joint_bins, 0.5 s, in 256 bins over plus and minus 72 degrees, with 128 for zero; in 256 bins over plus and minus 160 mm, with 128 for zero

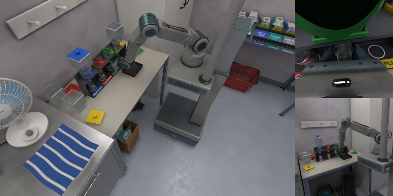R joints -47 58 -20 109 43 -39 3, 648 215 45, 86 -10 -49, -12 -99 0, 72. Torso joints 550. Base. Camera -49 995 940, 26 -54 -80, -90 -43 0

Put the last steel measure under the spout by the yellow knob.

123 123 129 139 130 123 130 167 128 128 128 128
